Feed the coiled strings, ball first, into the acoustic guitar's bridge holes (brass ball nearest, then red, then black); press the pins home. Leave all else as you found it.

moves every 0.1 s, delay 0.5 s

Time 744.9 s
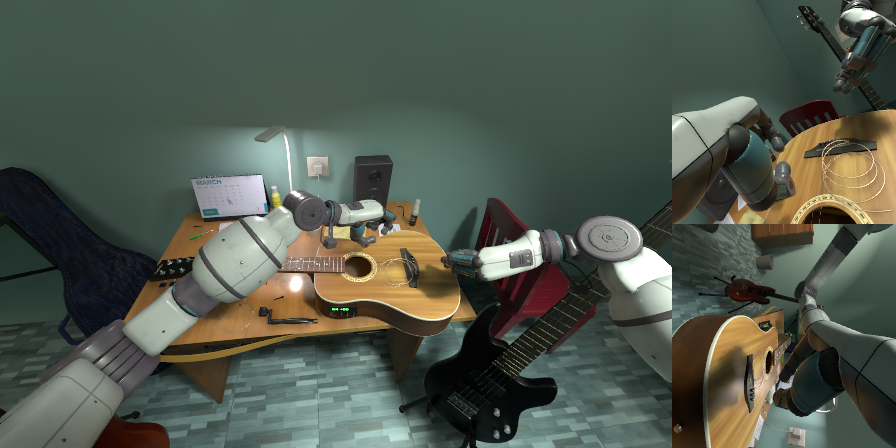C540 R568614350457559569412492452004t521540654i524576655m508555593e651609227 L527622376542590515421544458007t524461633i526422635m509446593e400615289 E494540

R512490505486513507500 L443501513497488502500
R512490505486513507500 L443500513497488502500
R512490505486512507500 L443500514497488503500
R512490505486512506500e510481500 L443500514497488503500e475487486
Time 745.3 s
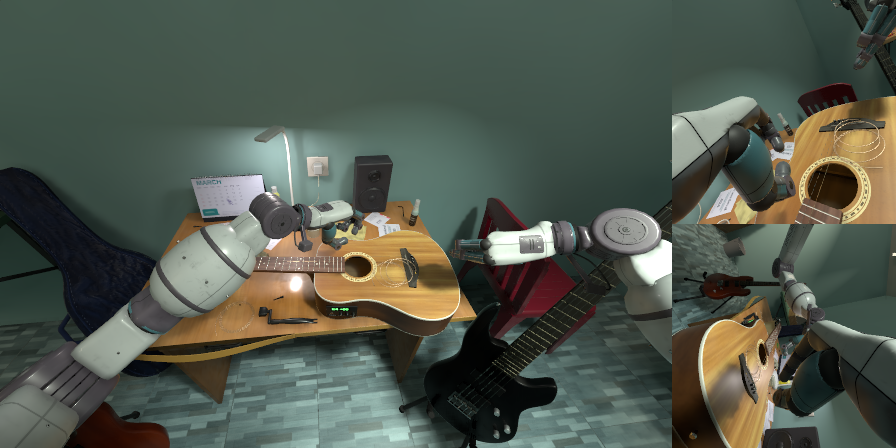C540 R573610351463568563407476471004t521540654i524576655m508555593e653605227 L507622375536591518430539440007t524461633i526422635m509446593e387615279 E494540

R512490506486512506500e511479500 L443500514497488502500
R513490506486512506500 L442500513497488502500
R513490505486512507500 L442501513497488502500
R513490505486512507500 L443500513497488502500
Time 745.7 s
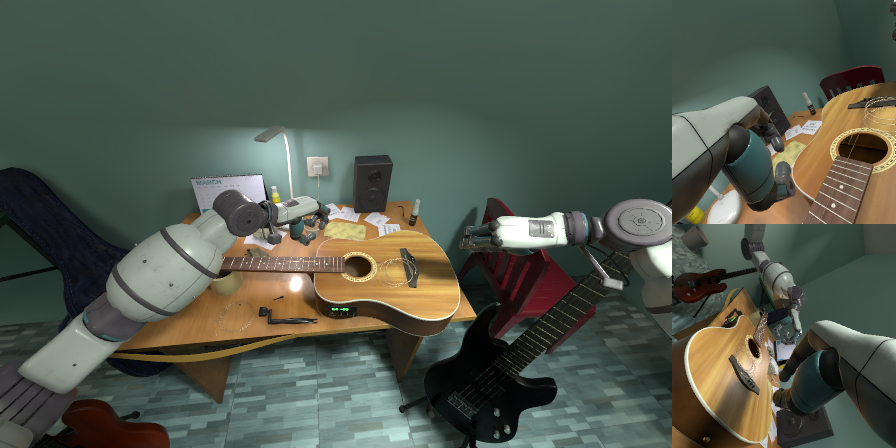C540 R578606353466578552407462497004t521540654i524576655m508555593e656600227 L481623381530593520442535427007t524461633i526422635m509446593e376613272 E494540

R512491505486513506500 L444500513497488502500
R513490506486513506500 L443499514497488503500
R513490505486512506500 L442500514497488503500
R513491505486512507500 L442500514497488502500e487487493
